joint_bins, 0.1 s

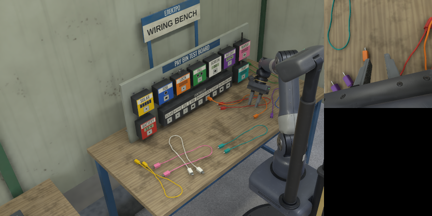R joints 36 34 82 21 86 -142, 422 -164 59, -8 49 -87, 98 18 1, 31. Torso joints 405. Base. Camera -602 1150 1242, 67 -46 -58, -62 -78 -8

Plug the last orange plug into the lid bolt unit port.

128 129 126 125 131 121 71 128 128 128 128
